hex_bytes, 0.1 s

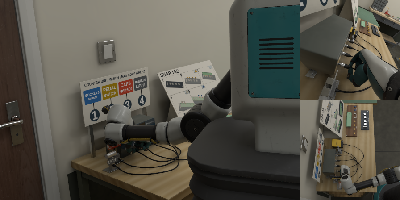R -91 516 1276, -18 96 23, 77 -1 64, 0, tips 14 38 105, 19 54 109, 7 45 63, -11 43 56, -22 42 51. Base. Camera 540, -2 24 97, 100 7 0

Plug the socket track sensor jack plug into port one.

8247FC80B800800800FEC800800800800800800800800800800800800800800800800800800
